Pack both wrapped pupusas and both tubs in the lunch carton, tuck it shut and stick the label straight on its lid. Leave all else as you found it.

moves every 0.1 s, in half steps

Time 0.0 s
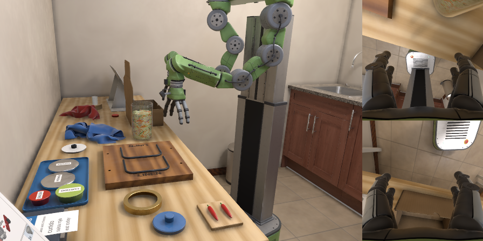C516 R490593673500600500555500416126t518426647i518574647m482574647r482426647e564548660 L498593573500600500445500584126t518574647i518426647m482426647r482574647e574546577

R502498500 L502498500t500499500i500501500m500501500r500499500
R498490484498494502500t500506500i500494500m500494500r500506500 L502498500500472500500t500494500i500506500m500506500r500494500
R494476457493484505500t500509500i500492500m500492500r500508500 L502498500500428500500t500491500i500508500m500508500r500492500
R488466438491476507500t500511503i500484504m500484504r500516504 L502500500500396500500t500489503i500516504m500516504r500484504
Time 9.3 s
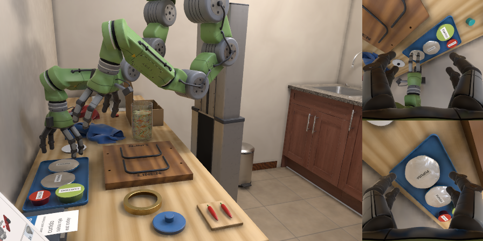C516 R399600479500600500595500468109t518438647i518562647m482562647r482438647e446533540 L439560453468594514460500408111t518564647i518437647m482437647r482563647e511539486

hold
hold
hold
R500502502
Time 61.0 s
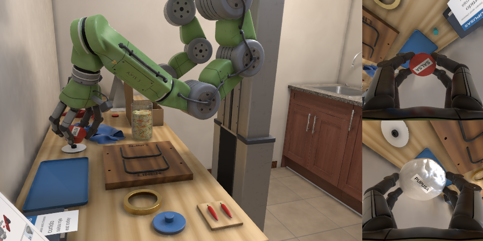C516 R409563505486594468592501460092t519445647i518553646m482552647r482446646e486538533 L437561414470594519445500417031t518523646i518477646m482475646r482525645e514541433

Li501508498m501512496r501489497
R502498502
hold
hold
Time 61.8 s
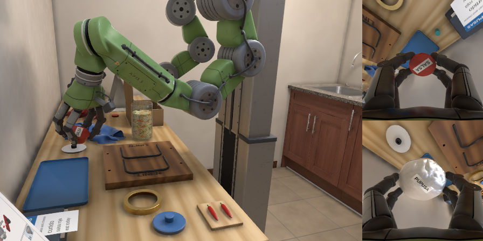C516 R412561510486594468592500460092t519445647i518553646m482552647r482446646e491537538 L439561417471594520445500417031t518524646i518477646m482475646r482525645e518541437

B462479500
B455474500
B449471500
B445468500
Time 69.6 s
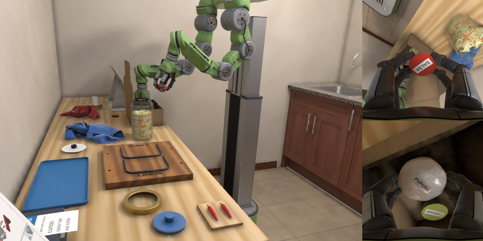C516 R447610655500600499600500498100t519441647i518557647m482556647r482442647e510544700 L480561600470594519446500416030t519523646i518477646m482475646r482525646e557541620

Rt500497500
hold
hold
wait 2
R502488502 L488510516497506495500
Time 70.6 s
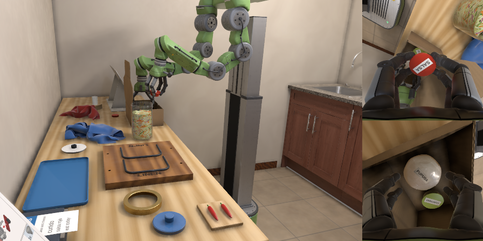C516 R447597654499600499600501498088t519449647i518553646m482553647r482447646e510542700 L468571613485598512432498427030t519523646i518477646m482475646r482525646e548541622

R498400514498498498500i500488500m500489500r500512500 L437550572482528483500
R492404527494494497500t500503500i500488500m500488500r500512500 L442552569484526484500
R483410546486490496500t500503500i500488500m500488500r500512500e487476522 L447556563484524484500
R477418561480488495500t500506500i500488500m500488500r500512500e483478532 L461562549488518488500
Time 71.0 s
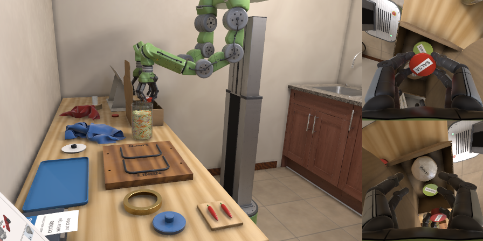C516 R444578661501600492600500503068t519454647i518538646m482539647r482461646e509536702 L457583626500600501420500441030t519523646i518477646m482475646r482525646e534538626

R474420569480486495500t500508500i500488500m500488500r500512500 L478566529
R474420569480486495500t500508500i500488500m500488500r500512500 L494568511498502502500
R475420567480486495500t500511500i500488500m500488500r500512500e481438536 L502570500
R473424563478486497500t500512500i500495500m500494500r500505500e479426535 L504564499
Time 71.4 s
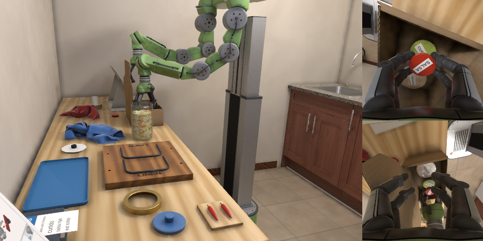C516 R438561675505597477599498513042t519466647i518524647m482525647r482476647e506528710 L455598629501600499418500443030t519523646i518477646m482475646r482525646e531542628

R472430557478486497500t500513500i500495500m500494500r500505500e473426533 L502550498
R459442545480486495500t500502499m500497499e458434524 L502536498
R441454530480486495500t500504499i500490498m500490498r500510498e437440518 L500522498
R424472512478486497500t500505500i500499500m500499500r500501500e417456513 L502516500
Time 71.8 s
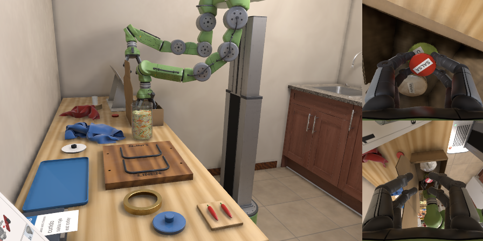C516 R428550682511592463597498524027t519475646i518518646m482518646r482482646e497514715 L455605629500600500418500442030t519523646i518477646m482475646r482525646e532543628

R408488493476486497500t500505499i500497499m500497499r500503499e406464507
R423496485482490500500t500501500i500503501m500503501r500497501e419476503 Le500506500
R463496491t500501501e462490501
Rt500501501e494502499
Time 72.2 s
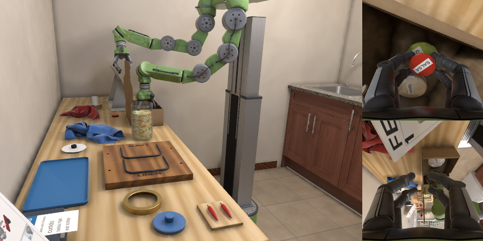C516 R415550681515588455595499530026t519478647i518520646m482520647r482480646e482508716 L454606629500600499418500442030t519523646i518477646m482475646r482525646e532545628

hold
Ri500501500r500499500
hold
L498500498
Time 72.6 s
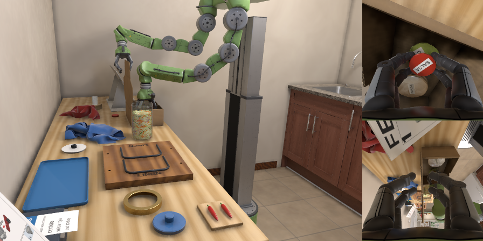C516 R416549681514588455596500529026t519479647i518521647m482520647r482479647e483508716 L455605629500600500418500442030t519523646i518477646m482475646r482525646e532545628

R499502496
L498500498
R505498497
L504498499
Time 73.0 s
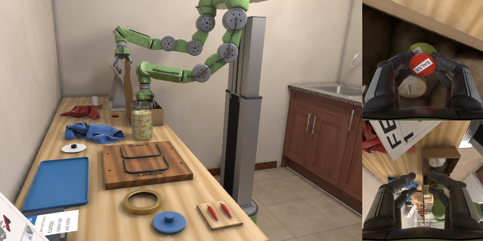C516 R415550680514588455596500529026t519479647i518521647m482520647r482479647e483508716 L454606628500600500418500442030t519523646i518477646m482475646r482525646e532544628

hold
Lt500495498i500507498m500509498r500492498
Lt500498499i500502499m500503499r500497499
Lt500501500i500499500m500499500r500501500
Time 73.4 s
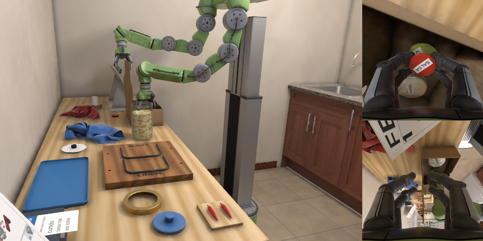C516 R416550680514588455596500529026t519479647i518521647m482520647r482479647e483508716 L455606628500600500418500442032t519524646i518476646m482474646r482525646e532544628

Lt500501500i500499500m500499500r500501500
Lt500502500i500499500m500499500r500502500
Lt500502500i500498500m500498500r500502500
Lt500506500i500493500m500494500r500506500
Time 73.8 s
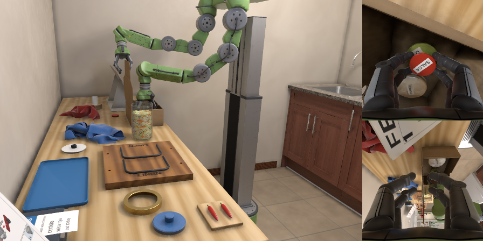C516 R416550680514588455596500529026t519479647i518521647m482520647r482479647e483508716 L454606628500600500418500442037t519527646i518474646m482472646r482528646e532544628

Lt500508500i500491500m500492500r500508500
hold
Lm500497500r500503500
L502496498t499498501i500503501m500503501r500497501
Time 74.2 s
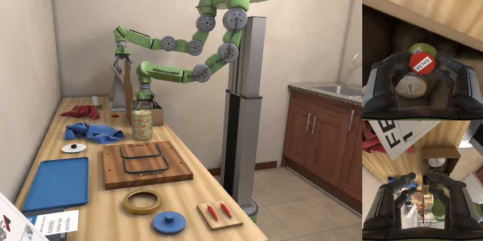C516 R416550680514588455596500529026t519479647i518521647m482520647r482479647e483508716 L454606628500600500418500442052t519534646i518466646m482466646r482534646e532544628

L502478500t499492501i500509501m500509501r500491501
L502454500t500489500i500512500m500512500r500488500
L504424499t500498499i500503499m500503499r500498499
L505404493500502500500t500495499i500508498m500508498r500492498
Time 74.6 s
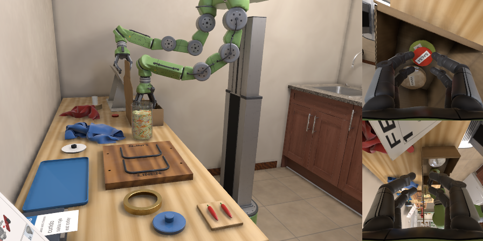C516 R416550680514588455596500529026t519479647i518521647m482520647r482479647e483508716 L455594628499600499418499442035t518526646i518475646m482475646r482526646e532543628

L507398477504506501500t500496500i500504500m500504500r500496500
L510404459506510501500t500498500i500504500m500504500r500496500
L514408441508512501500t500500501i500500501m500500501r500501501
L516412431508514501500t500499500i500501500m500501500r500499500
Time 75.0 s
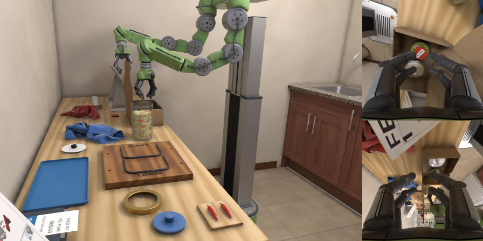C516 R416550680514588455596500529026t519479647i518521647m482520647r482479647e483508716 L456574619497600504414500448028t518523646i518479646m482479646r482522646e531536625

L518414426508514503500t500495499i500507498m500506498r500494498e500436468
L516414426508514503500t500499500i500501500m500501500r500499500e503420466
L514418429508514503500t500497499i500505499m500505499r500495499e500414468
L505426434508516503500t500501501i500496501m500497501r500502501e491418466
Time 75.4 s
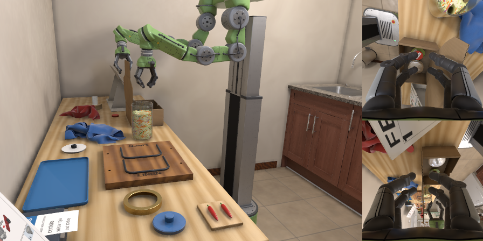C516 R416550680514588455596500529026t519479647i518521647m482520647r482479647e483508716 L459557605495599510409500458020t518519646i518483646m482482646r482518645e533521618

L484438441508516503500r500502501e471430464
L459454448510516503500i500496501
L427474456509514505500
L414490464507514505500
